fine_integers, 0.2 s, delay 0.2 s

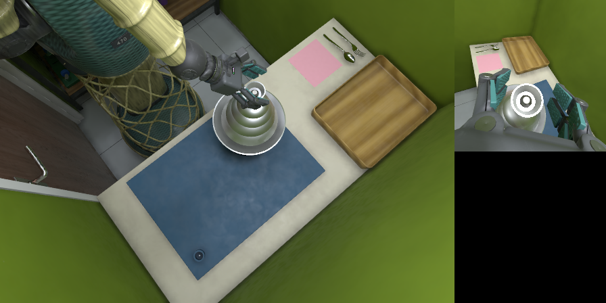R 562 206 406, 45 60 -66, 80 -60 0, 81. Camera 780 -78 1116, -18 15 -97, 63 78 0
56246,20634,40597,-22979,-11440,-10421,8076

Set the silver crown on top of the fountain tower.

55119,19197,42584,-22971,-11423,-10405,9974
